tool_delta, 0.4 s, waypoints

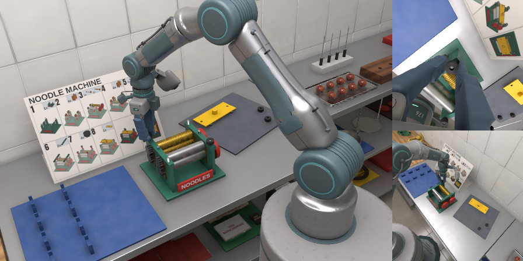R -195 782 1120, 0 100 0, 34 0 94, 23. Base. Camera 928, -3 57 82, 100 5 0

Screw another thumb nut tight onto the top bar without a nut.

R500500502500500500511 B500500500
